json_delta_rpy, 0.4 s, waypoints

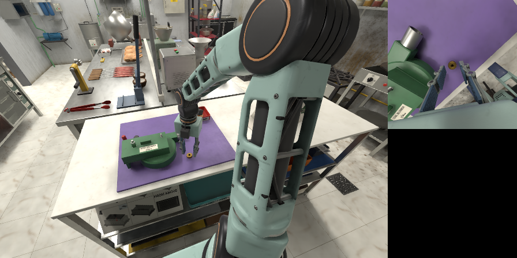R 438 -15 55, 1 0 -100, -57 -82 0, 41. Base. Camera 0 109 588, 71 -24 -66, -31 -95 0

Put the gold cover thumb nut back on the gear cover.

{"arm": {"position": {"x": 0.3, "y": -0.2, "z": -21.5}, "rotation": {"roll": 0.0, "pitch": 0.1, "yaw": 0.0}}, "base": {"forward": -0.2, "left": 0.2, "turn_left": 0.0}}
